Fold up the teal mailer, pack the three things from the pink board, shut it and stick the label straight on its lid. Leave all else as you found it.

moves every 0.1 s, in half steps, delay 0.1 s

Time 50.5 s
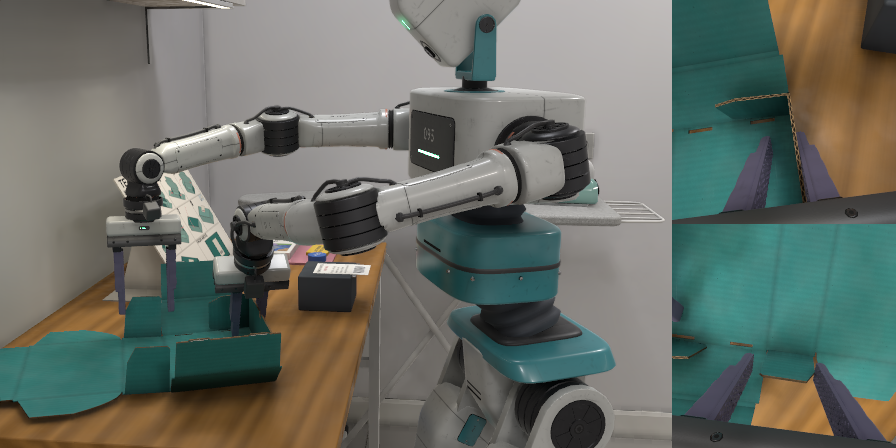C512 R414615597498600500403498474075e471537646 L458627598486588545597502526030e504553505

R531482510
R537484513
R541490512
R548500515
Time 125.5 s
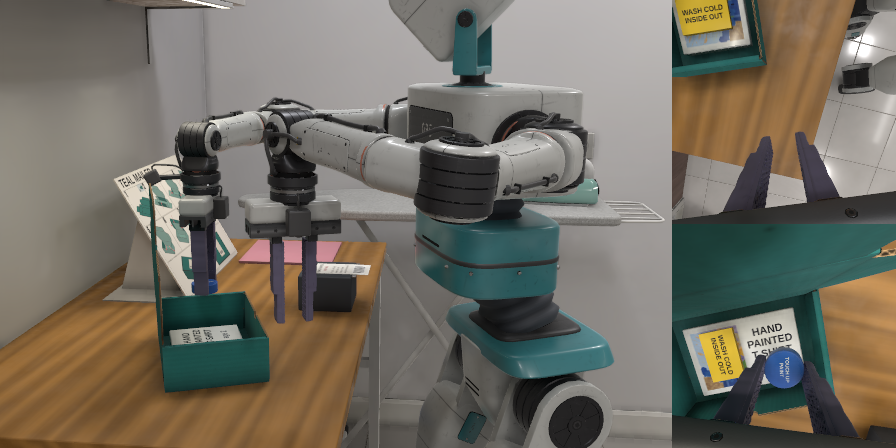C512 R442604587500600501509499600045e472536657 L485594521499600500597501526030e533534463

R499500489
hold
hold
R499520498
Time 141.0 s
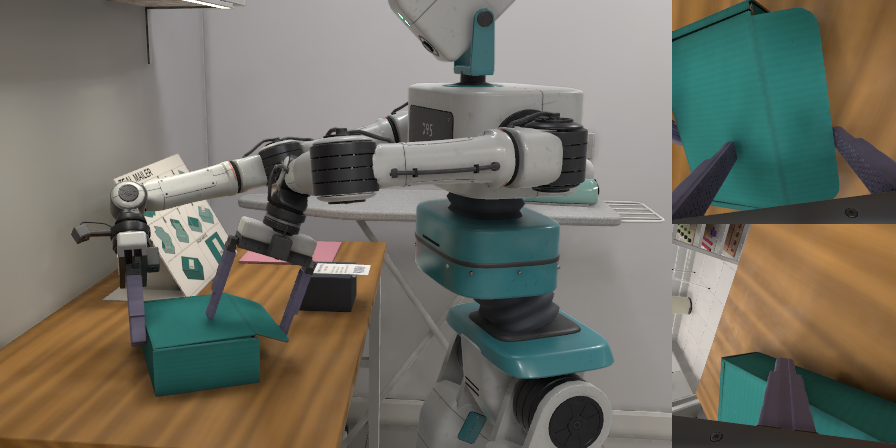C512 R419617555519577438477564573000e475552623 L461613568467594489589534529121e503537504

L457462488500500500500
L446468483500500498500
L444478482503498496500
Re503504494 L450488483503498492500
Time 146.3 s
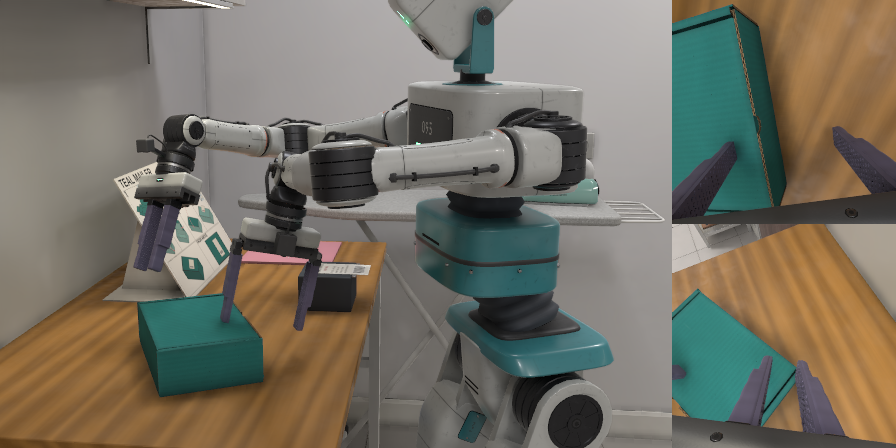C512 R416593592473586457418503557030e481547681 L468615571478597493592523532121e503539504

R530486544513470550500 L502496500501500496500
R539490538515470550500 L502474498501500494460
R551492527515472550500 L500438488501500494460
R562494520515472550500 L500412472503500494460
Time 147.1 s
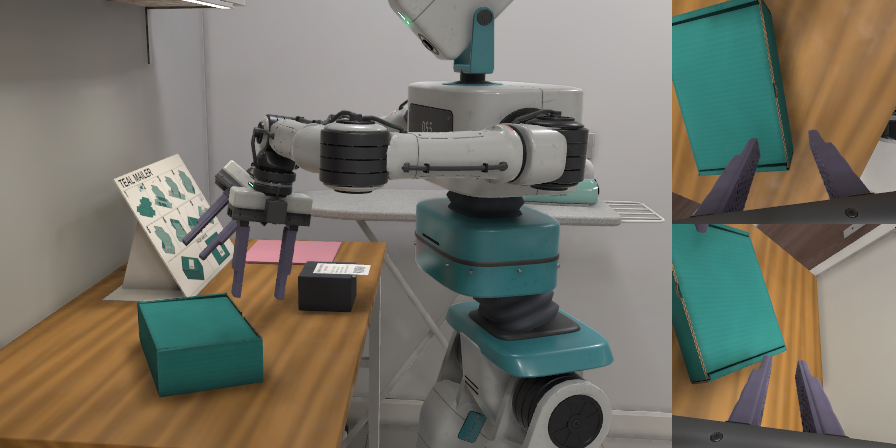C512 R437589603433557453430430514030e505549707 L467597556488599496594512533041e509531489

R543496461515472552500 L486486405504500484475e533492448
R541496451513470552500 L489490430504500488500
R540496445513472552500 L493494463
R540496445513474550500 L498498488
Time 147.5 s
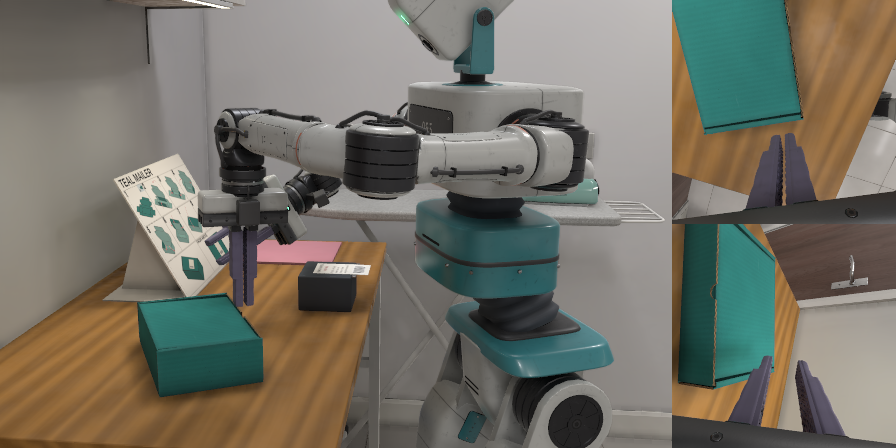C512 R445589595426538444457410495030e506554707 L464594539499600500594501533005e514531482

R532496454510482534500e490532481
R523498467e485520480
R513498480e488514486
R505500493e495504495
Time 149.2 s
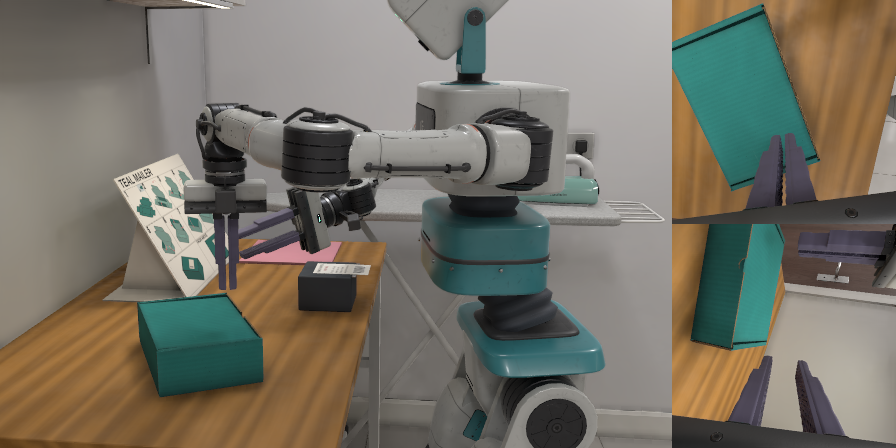C512 R455588612414524455478403489030e531562715 L455594563499600500599501511005e492531497

R500500502 B500500424
B500500421
B500500420
B500500419
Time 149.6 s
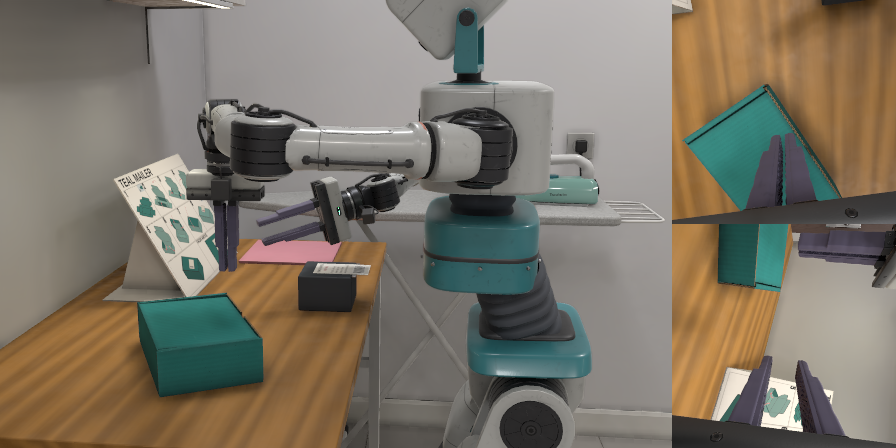C512 R464588639406524476476403494030e561562722 L452594591499600501599501488005e473531519

L500500500500500500500 B500500420
B500500422
B500500426
B500500430
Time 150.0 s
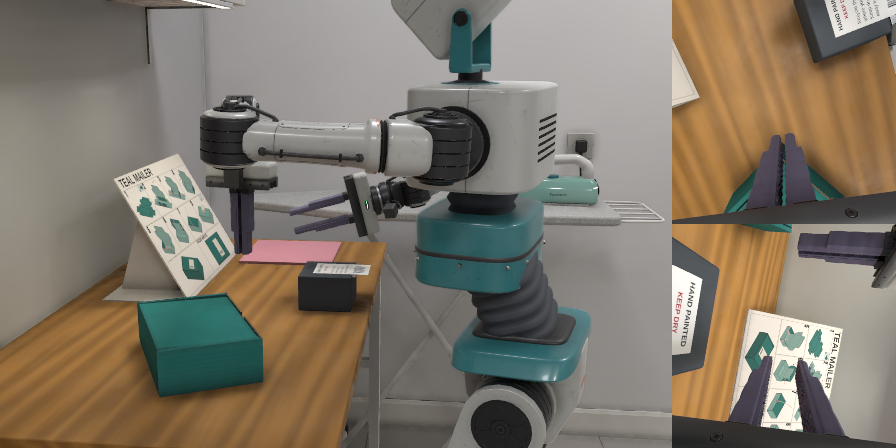C512 R479588664403524499476403500030e594562721 L457594621500600500594500465005e460531546

B500500435
R499500498 B500500441
B500500448
L500500497 B500500455
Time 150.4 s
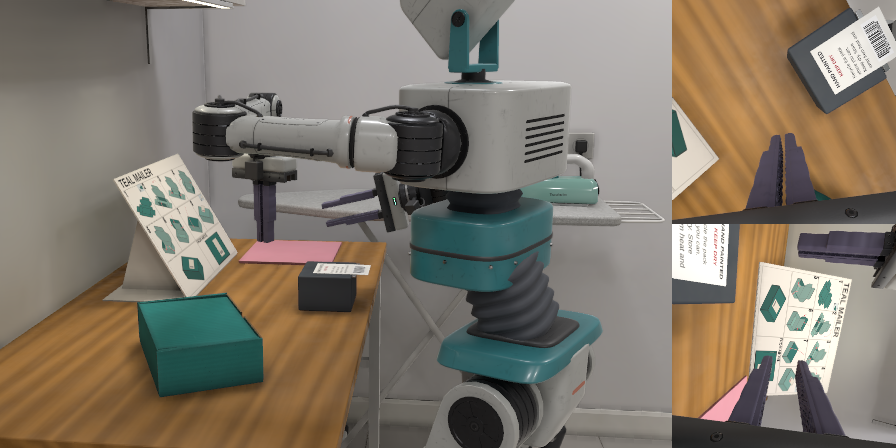C512 R498588683405524520476403505030e624562713 L467594646500600500584500445005e453531574

B500500464
B500500473
R498500499 B500500483
L498500499 B499500493
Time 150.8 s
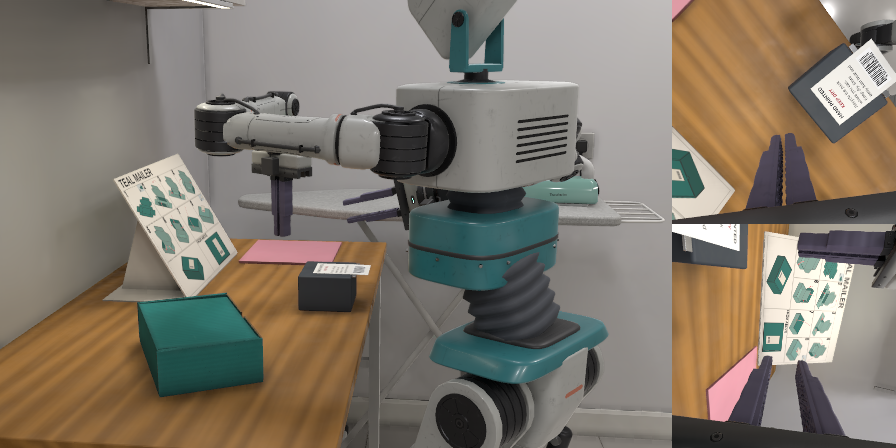C512 R507588690407524529477403507030e633562709 L473594656500600501578501437005e452531583

R498500499 B494500502
B482499511
B467499519
B454499526
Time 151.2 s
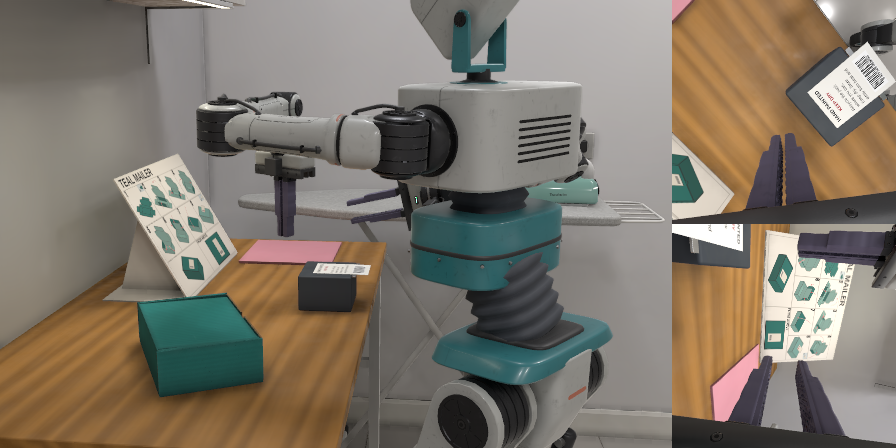C512 R509589688408525529477403508030e635562706 L474595654500600500578500437005e454531581

R501498496 L501496496 B445499531
B441498534
B442498533
B447498531
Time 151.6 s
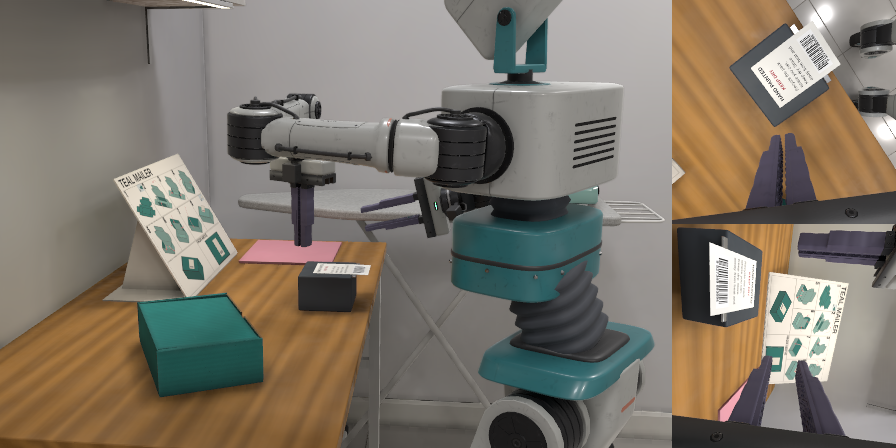C512 R517588666405524521476403505030e641563696 L486594629500600501583500445005e472531555

B455499526
L499502501 B467500519
R500500503 L500502503 B482500511
R498502504
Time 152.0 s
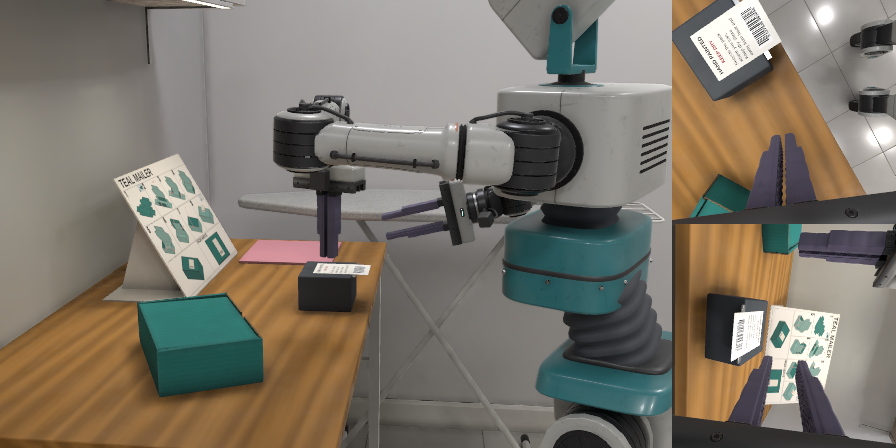C512 R526588647404524513476403503030e647563687 L498594608499600501587501452005e490531533

hold
hold
hold
hold
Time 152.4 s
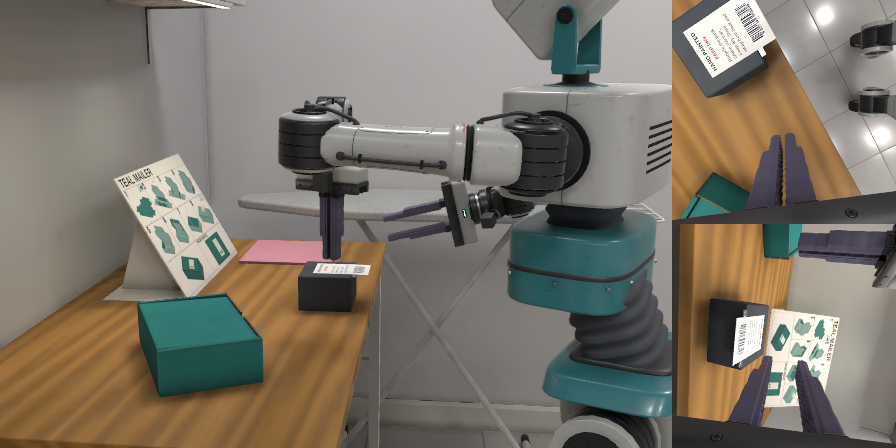C512 R526588646404524512476403503030e647562687 L498594607500600501588501452005e491531532

hold
R499520498
R496544495
R493568495500498500500
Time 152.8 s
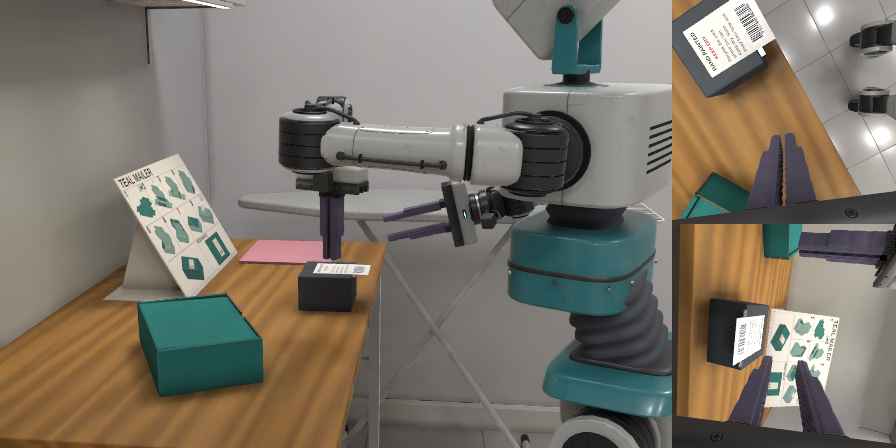C512 R526590646404524512476403503030e647563687 L499594607500600501588501452005e491531532

R492582494
R493574495500498500500
R495552494500498500500
R497528497
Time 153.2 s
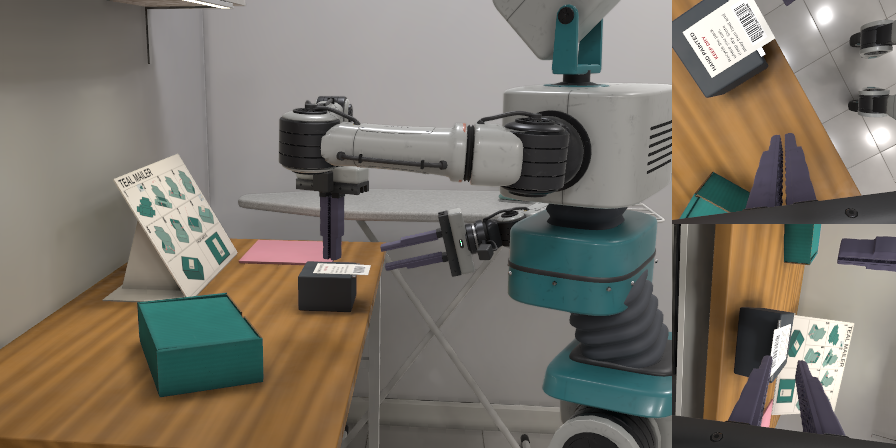C512 R525607645404524511476403503030e646572683 L499594607500600501588501452005e491531532

hold
hold
hold
hold
hold
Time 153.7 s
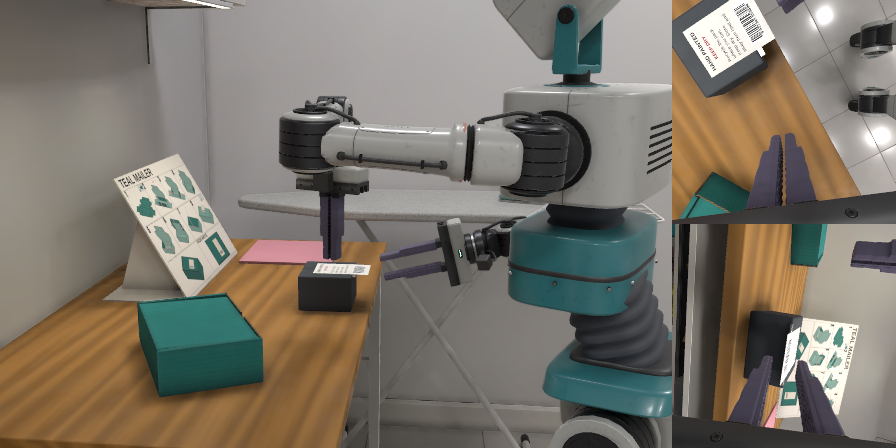C512 R524609645404524511476403503030e646573682 L499594607500600501588501452005e491531532

R497498503
hold
hold
hold
R475502505
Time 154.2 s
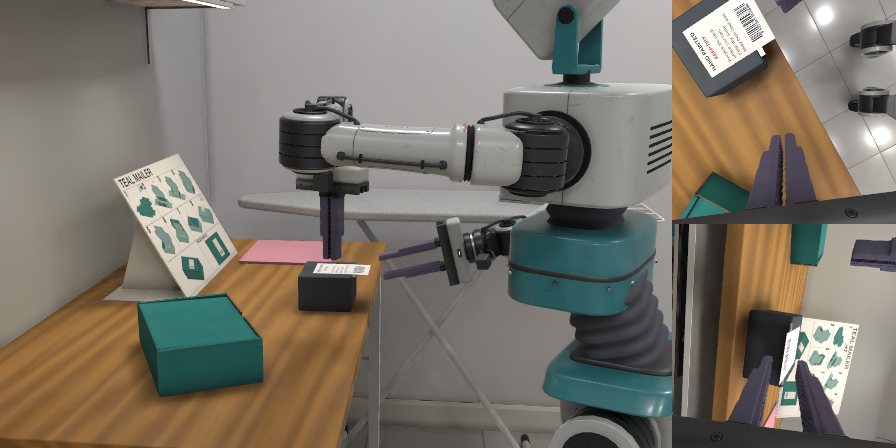C512 R524609645404524511476403503030e646573682 L499594607500600501588501452005e491531532

R451504510
R448504507
R461504504
R480502501
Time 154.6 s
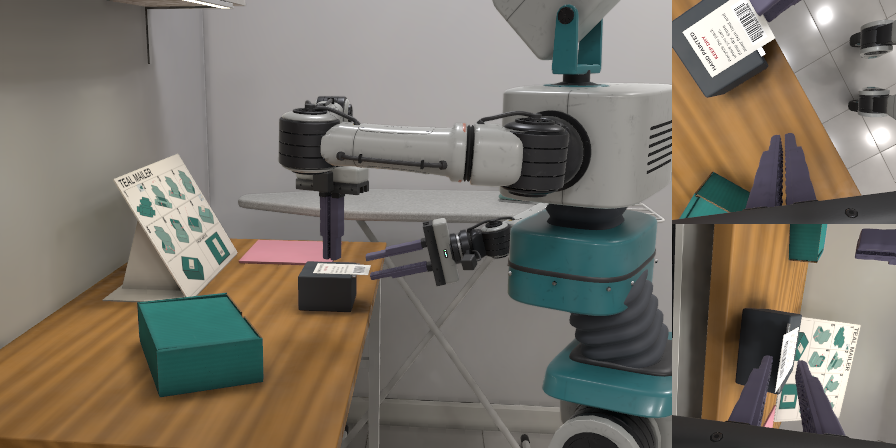C512 R516609646404524511476403503030e640575682 L499594607500600501588501452005e491531532

hold
hold
R500500500500500500470
hold
hold
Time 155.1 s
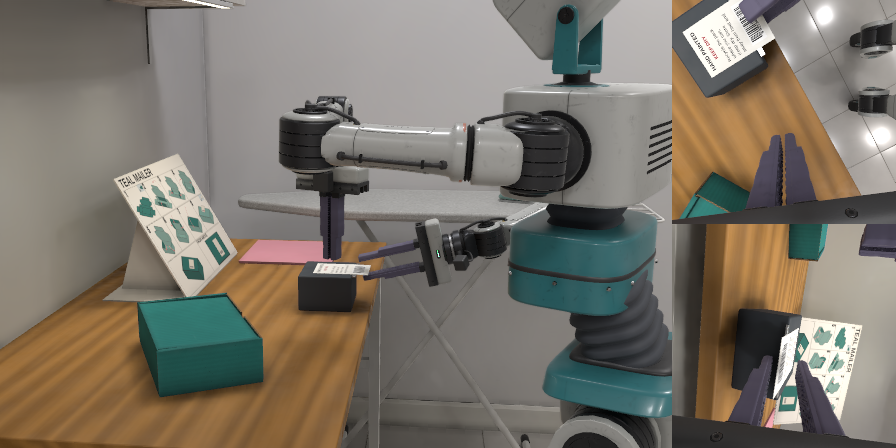C512 R514610647404524511476403503030e638575682 L499594607500600501588501452005e491531532

hold
hold
hold
hold
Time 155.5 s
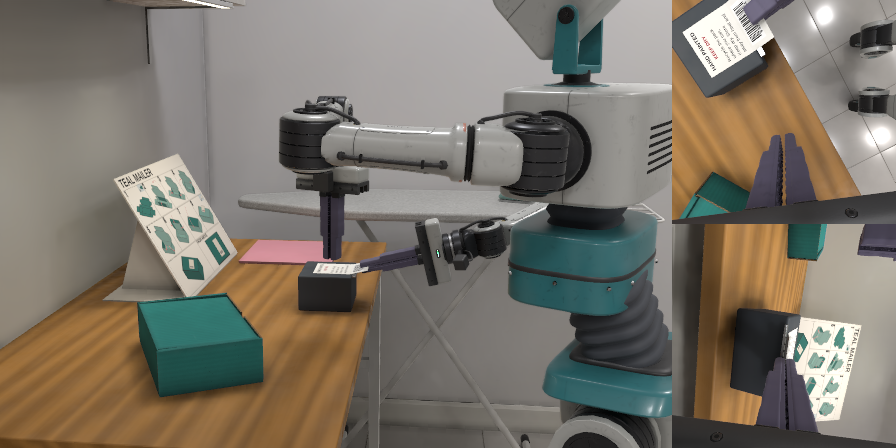C512 R513609647403524511476403503000e638575682 L499594607500600501588501452005e491531532

hold
R500490500 L481502484500494500500
R502478499 L460504466500486500500
R500460500 L439506444500476500500
R499448498 L426506431500470500500
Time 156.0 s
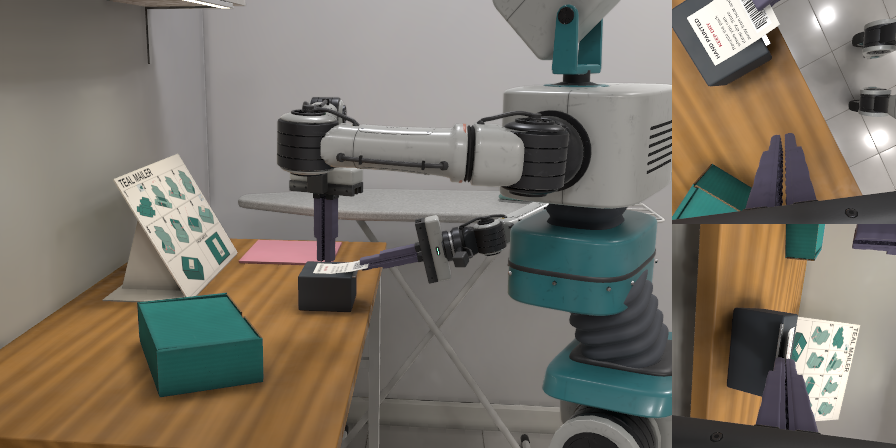C512 R513607647404524511476403503000e638574682 L494594603500600501590501457005e490531528

R489434491500498500500 L418508425500468500500
R476430475500494500500 L414510423500468500500
R450454450500488500500 L414508423499468498500
R429486429500486500500e410518490 L415508425499468498500
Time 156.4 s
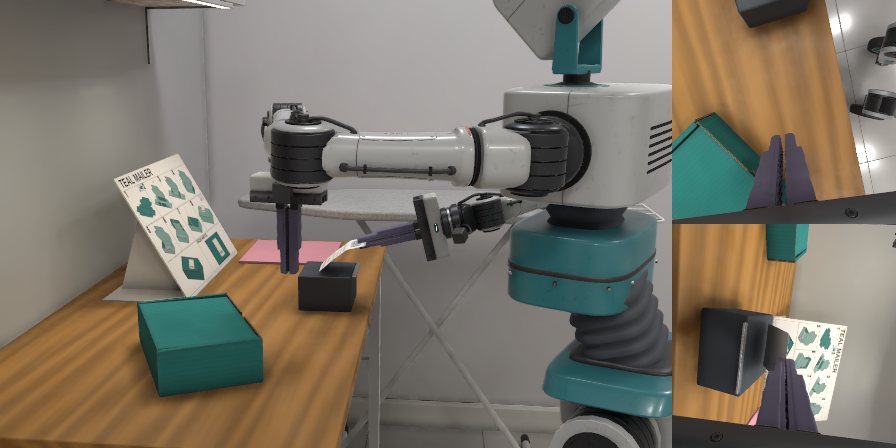C512 R511594644403524509476403502000e634570685 L477596587500600501598500479005e489533513

R419502417500484500500e398524479 L415510425498468501500e505502456
R419502417500484500500e402518471 L415508425498468501500e506496461
R419500417500484500500e408510463 L415504428498468501500e505498469
R419504417500484500500e411506457 L417508426500468500500e505504478
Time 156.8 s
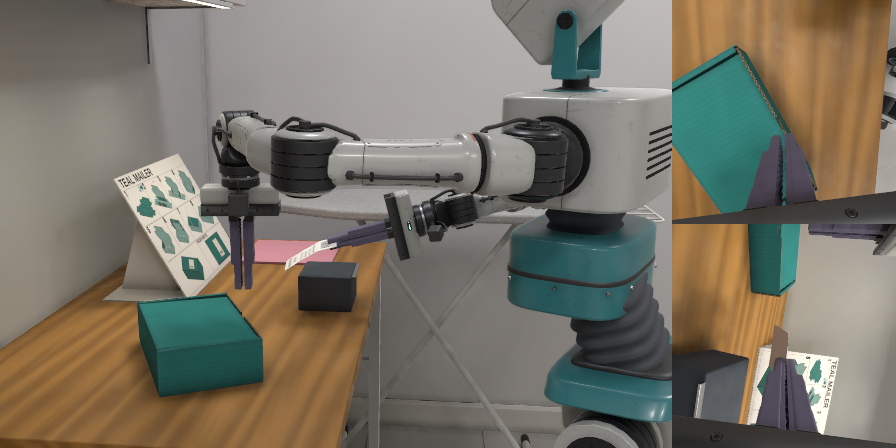C512 R492592625403525497476403499000e609574679 L456598569500600500600500506005e491534501

R419504417500484500500e414500455 L415510425500468500500e504504483
R420504418500484500500e417496452 L417510426498470501500e501502492
R420504418500484500500e421494447 L434506441498476501500
R420504418500484500500e422490443 L452504459500482503500
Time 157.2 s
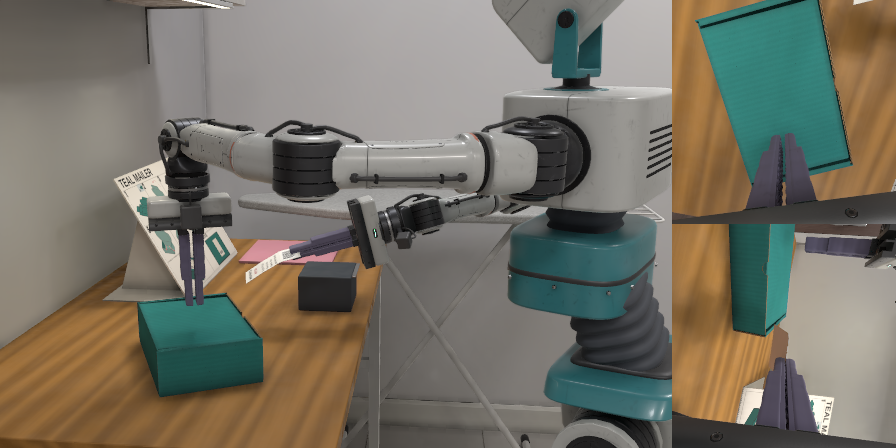C512 R477593609404524487476403496000e595574671 L440600555501600500596499527005e491535499

R419504417500484500500e426484437 L475502479
R419502417500484500500e428480430 L492500494498498501500
R420502418500484500500e433478423
R423504421500486500500e439476418
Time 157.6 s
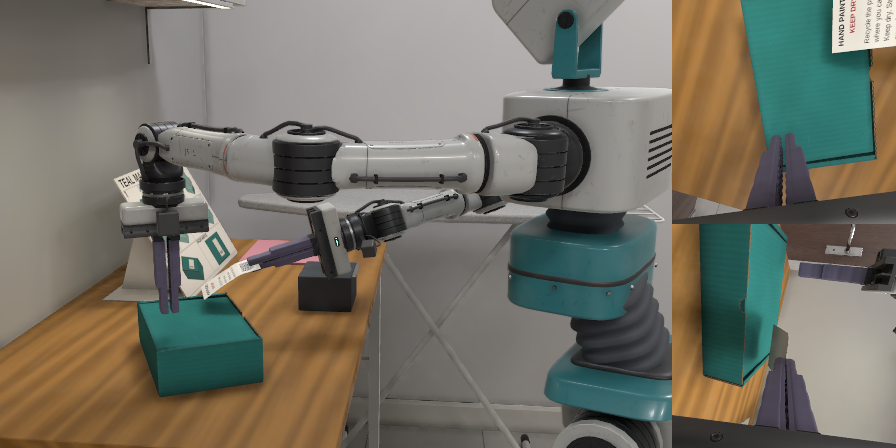C512 R459593591406524475477403493000e578571657 L434600549500600500594500535005e491535500

R436504437500488500500 L500500500
R454504455499492498500
R476500478
R495502494500498500500
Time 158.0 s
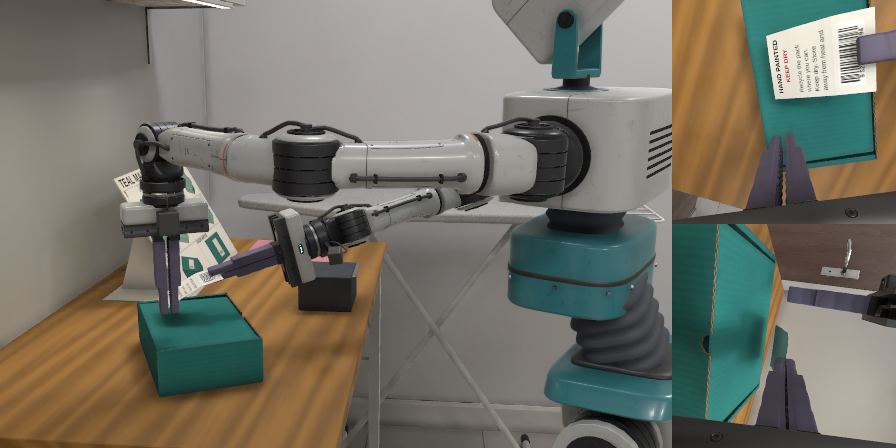C512 R445594577409524467477403491000e567566641 L434600549500600500594500535005e491535500

hold
hold
hold
hold
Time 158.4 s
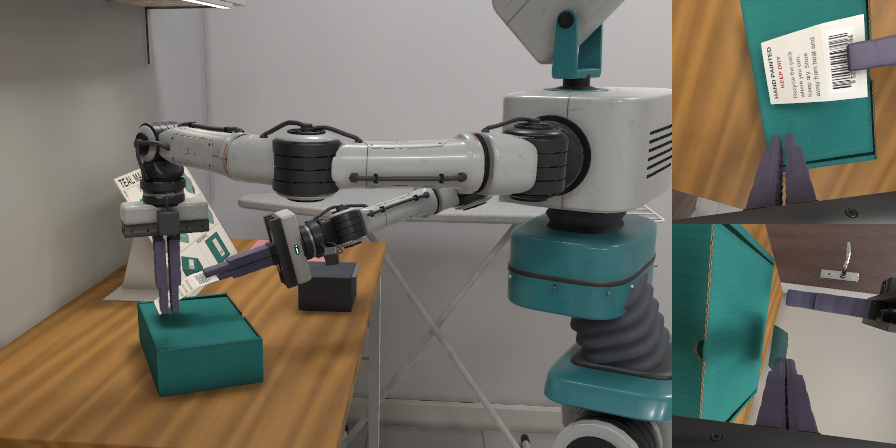C512 R444594576409524466477403491000e567565640 L434600549500600500594500535005e491535500

hold
R500502500 L498500501
hold
hold
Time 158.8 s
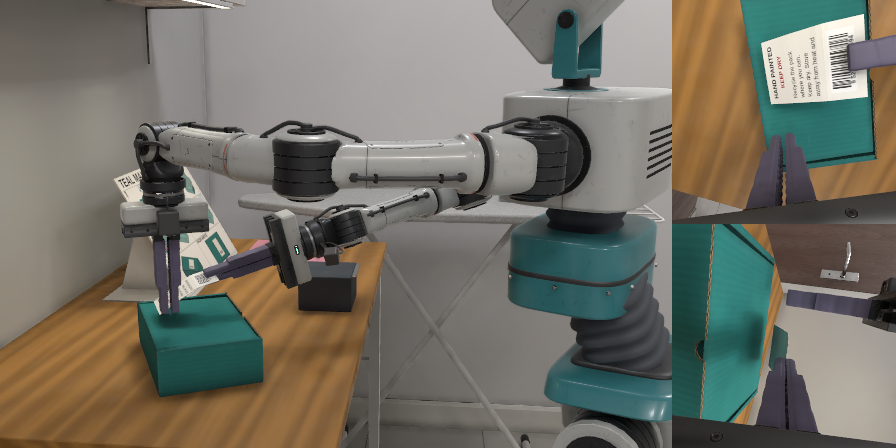C512 R444594576409524466477403491000e567566640 L434600549500600500594500535005e491535500

hold
R498518501 L494504521
R500536506 L488508542
R506544508 L480512566
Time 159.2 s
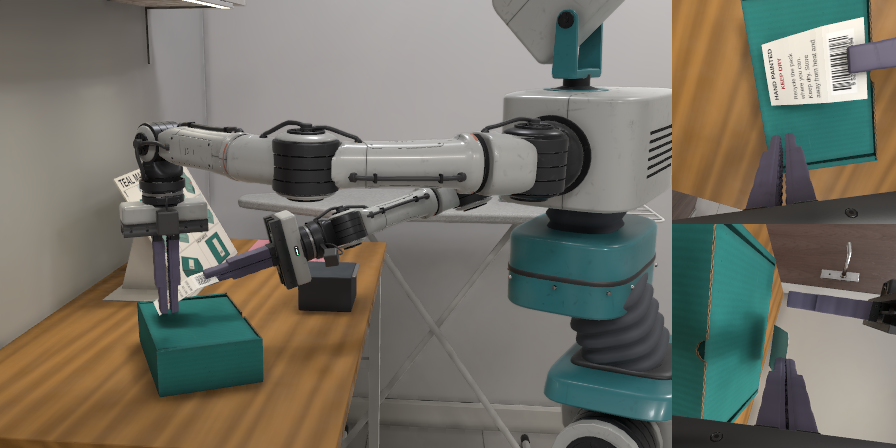C512 R444595576409524466477403491000e567567639 L433601550500600500594500535005e491535502

R515540508 L476516580
R518540509 L479528578
R516536507 L485540563
R510522502 L490544535
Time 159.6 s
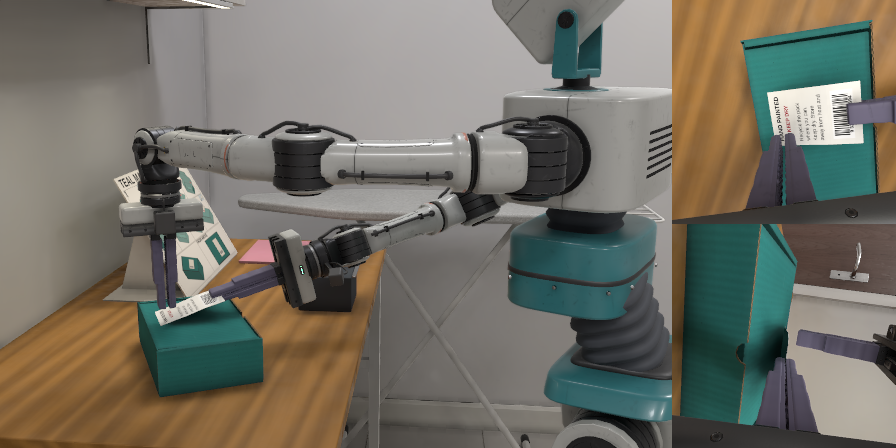C512 R446605578409524466477403491000e571574639 L429605566501600500594499534005e490537522

L496542511
L497526500
hold
hold
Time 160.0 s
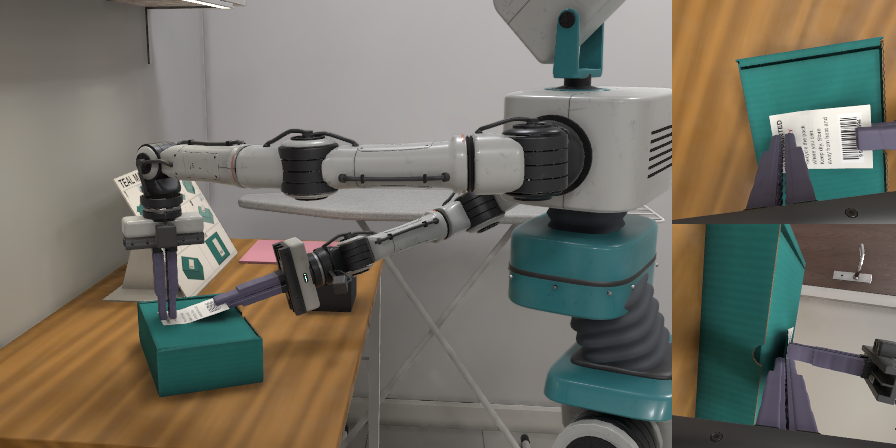C512 R448607578409524466477403491000e572577638 L428611571500600500594500534004e491540530

R500502500500500500514
hold
hold
hold
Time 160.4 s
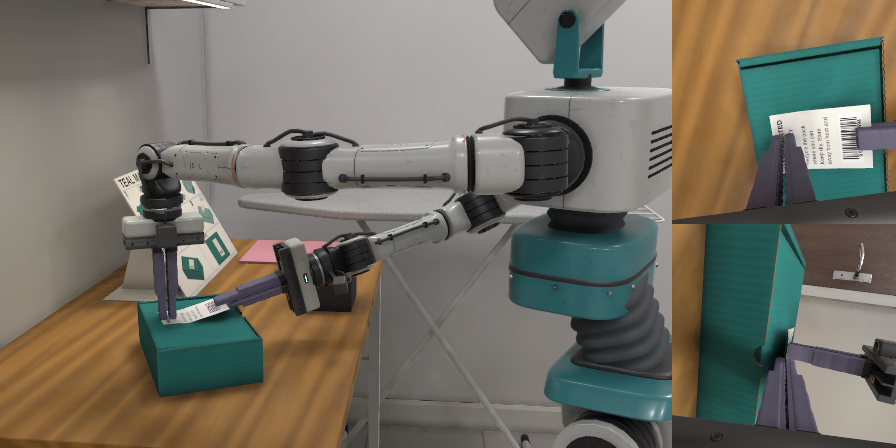C512 R448607578409524466478403492000e572577638 L428611571500600500594500534004e491540530

hold
R500504500
R500504500
R498498501
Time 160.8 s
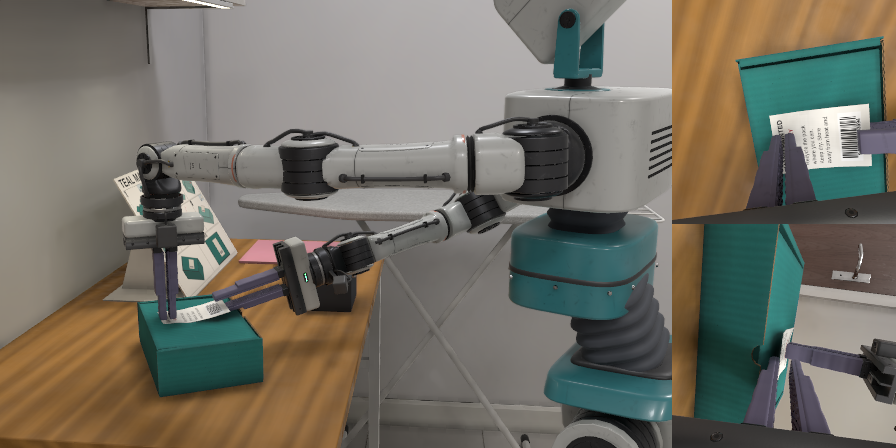C512 R448607578409524466478403492014e572577638 L428611571500600500594500534004e491540530

R501494502
R514492507
R527492516500500497516 L499514498
R528484542504500492500 L503498500
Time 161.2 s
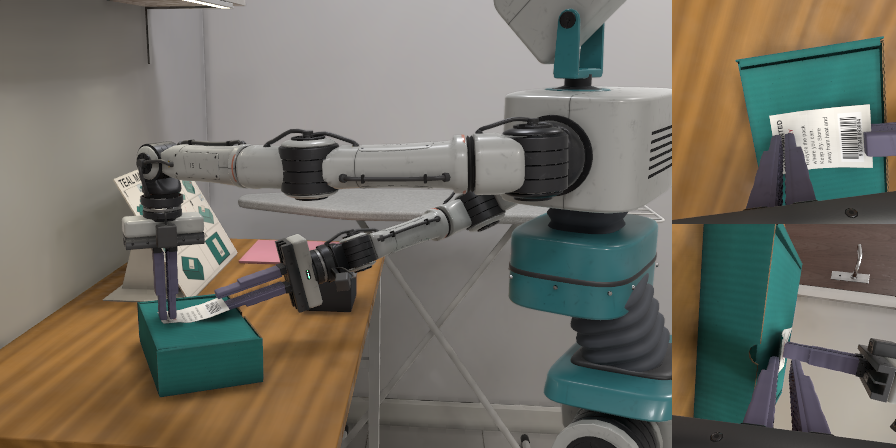C512 R450605578409524466478403491014e573576641 L428611571500600500594500534004e491540530

R520476570506498485500 L510480502
R500470589507498478500 L534476513
R482466596509498474500 L557486520e495488444
R474468590509500477500 L543508513
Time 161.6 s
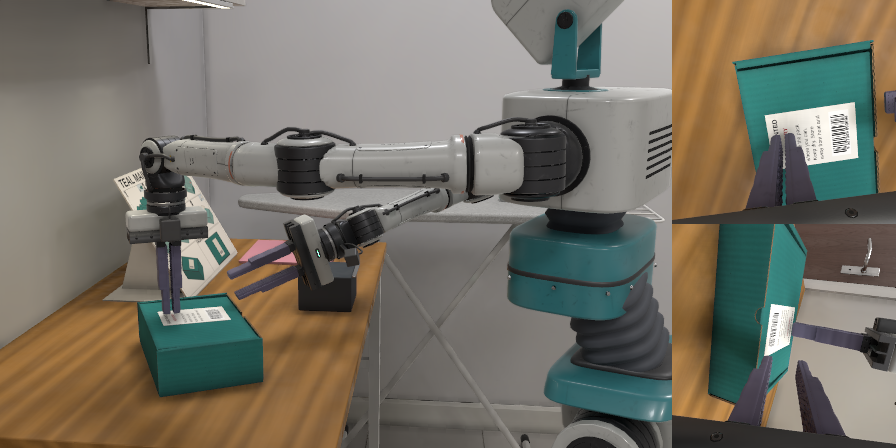C512 R453601592412534467468406488030e573560656 L431608572500600500594500534005e490539525

R477474575507500481500 L518524506
R481482564506500482500 L504534502
R482480560506502485500 L503526500
R484480553505502488500
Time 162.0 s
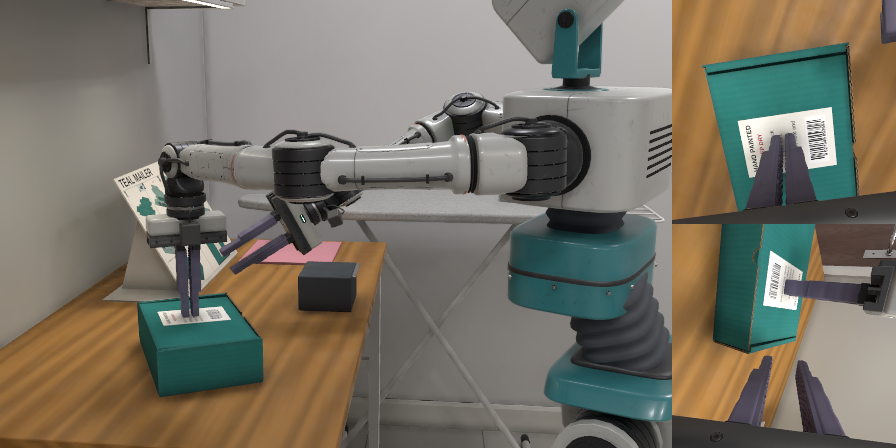C512 R448594610419550469454413482030e565523649 L437611574500600500594500535005e489540520

R485488544504502489500e489458449
R491496529504500492500e496488480 L504502499
R498504513e499498496 L510480502
Re499498498 L533474511
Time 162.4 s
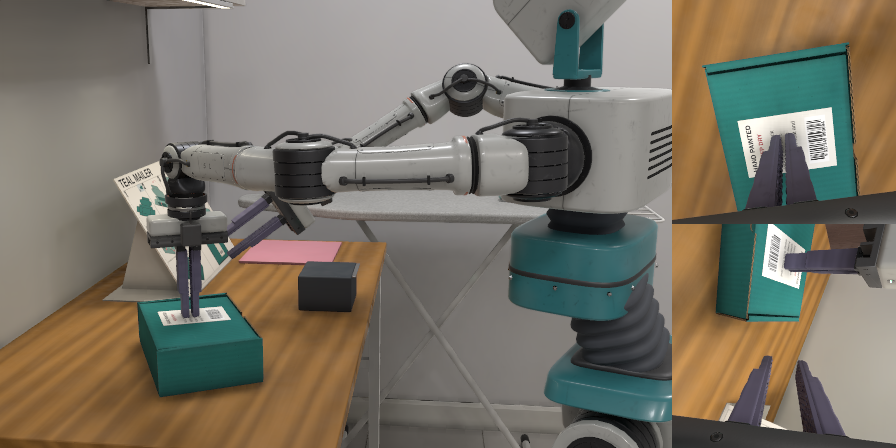C512 R446592617422555470448417480030e564518643 L437611574499600500594501535005e489540520

L557482520
L548514517
L521542509
L504538502
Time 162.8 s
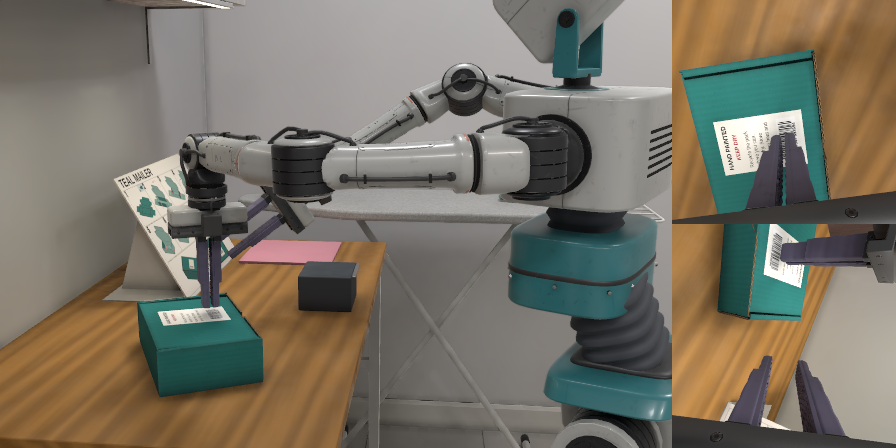C512 R446591618422556471448417480030e564518643 L446609577499600500594501534005e489539516

hold
hold
hold
hold
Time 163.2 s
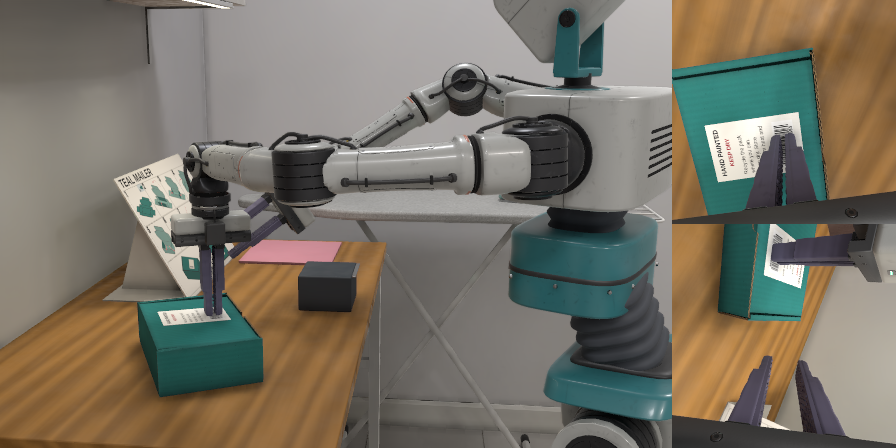C512 R446592618422556471448417480030e564518643 L447611578499600500594501535005e489540516

hold
R496502501
hold
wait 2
L502496499
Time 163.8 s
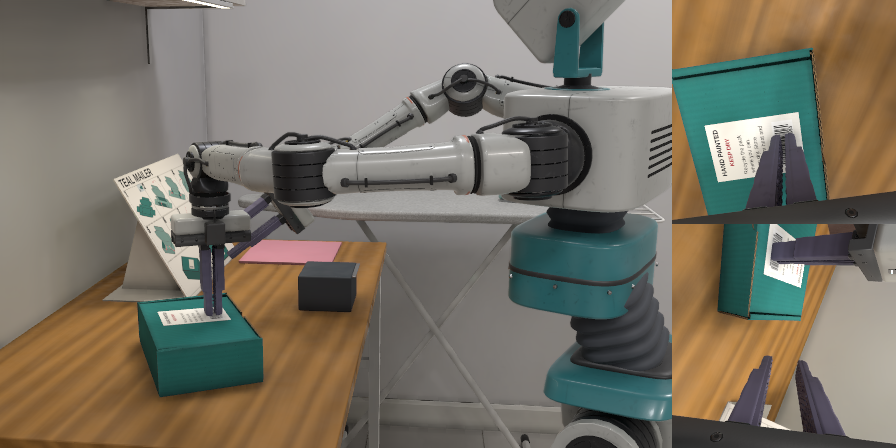C512 R446592618422556471448417480030e564518642 L447611578499600500594501535005e489540516

L505472496500500497535
L512448477
Re499500498 L525438452e502468438
L536446428
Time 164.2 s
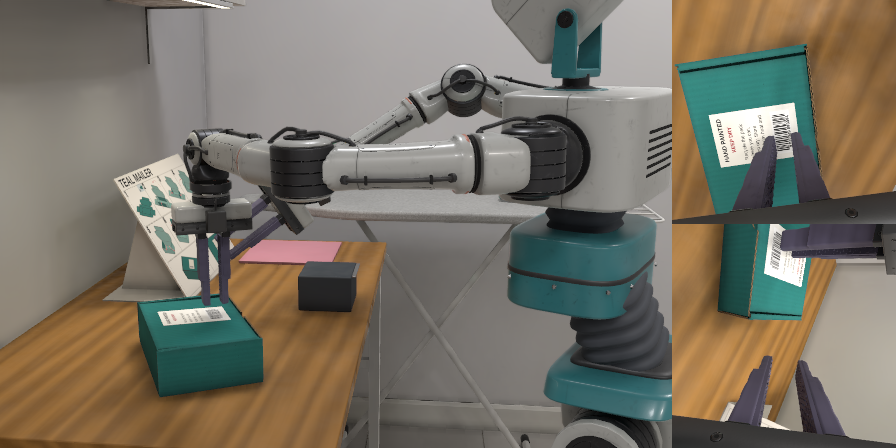C512 R446592618422556471448417480030e564518642 L449604574500600500594500535030e489538513

L543458414
L547462410
L549462409
L549462409
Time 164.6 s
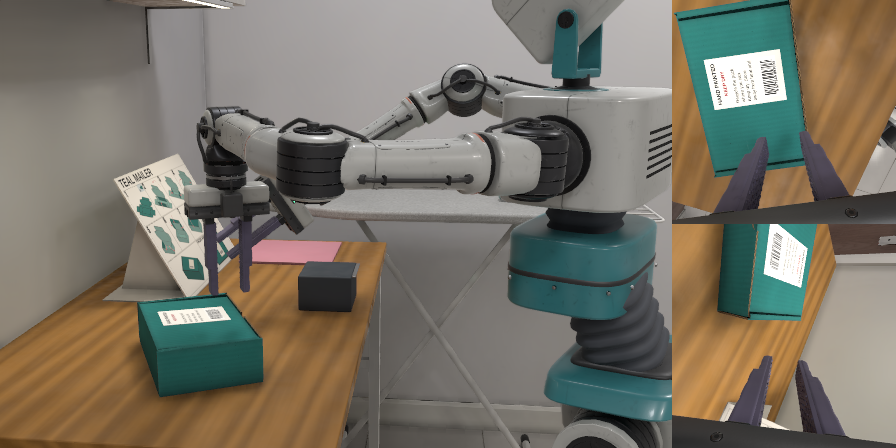C512 R446592618422556471448417480030e564518642 L458594556500600500594500535040e493534492

L546464412
L537472426499500498500
L527480448
L514488473
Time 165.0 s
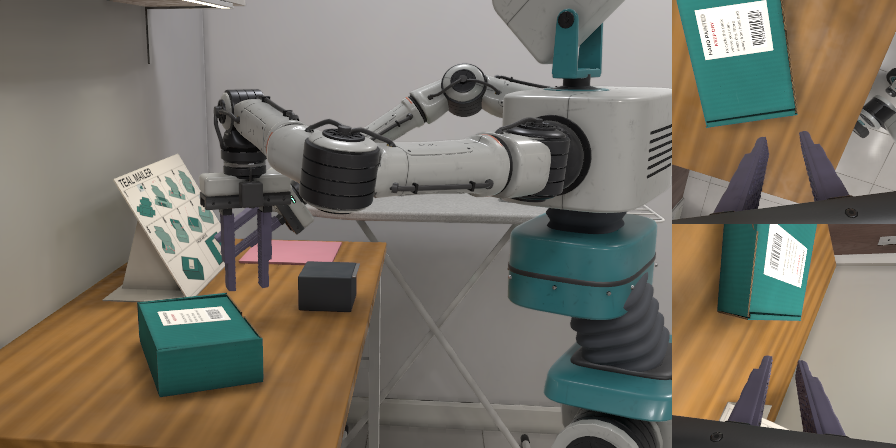C512 R446592618422556471448417480030e564518642 L467587539499600500594501535040e501533474

L504496492
hold
hold
hold
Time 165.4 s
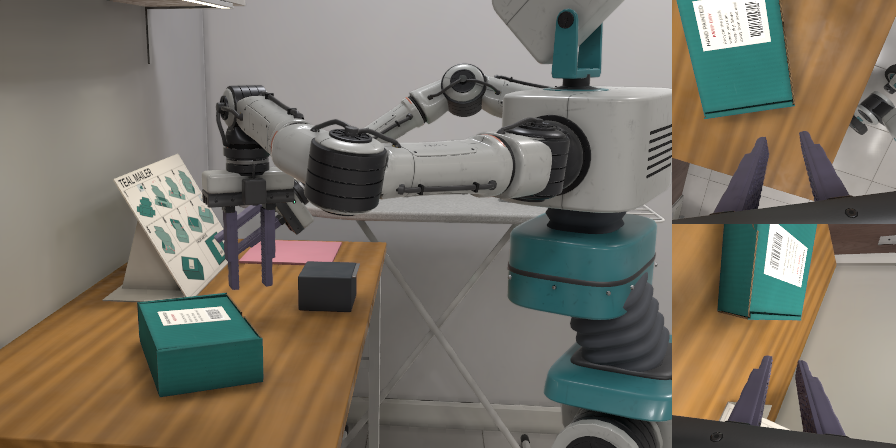C512 R446592618422556471448417480030e564518642 L468586537500600500594500535040e503533472

hold
hold
hold
hold
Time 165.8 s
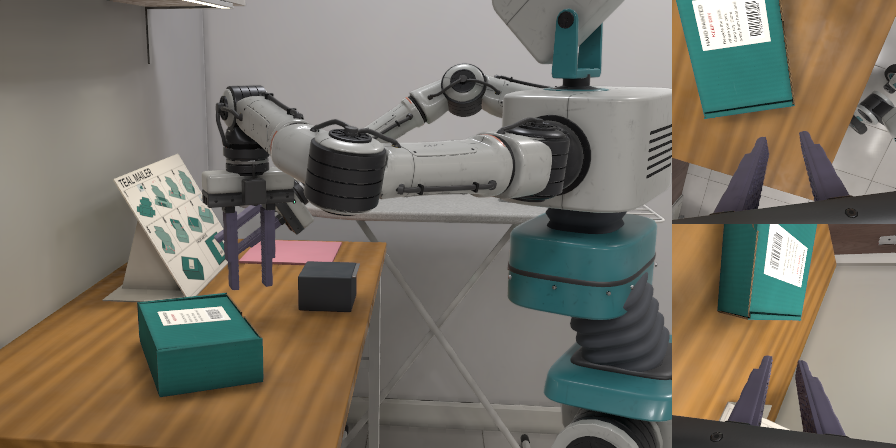C512 R446592618422556471448417480030e564518642 L468586537500600500594500535040e503533472

hold
hold
hold
hold
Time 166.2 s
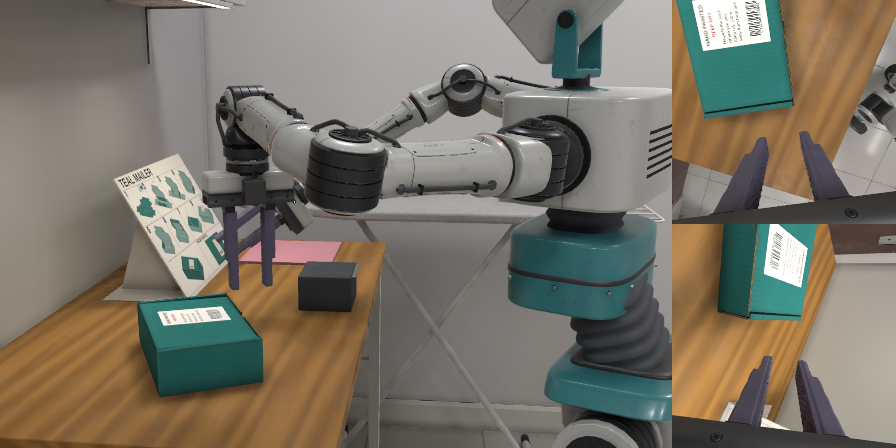C512 R446592618422556471448417480030e564518642 L468586537500600500594500535040e503533472

done
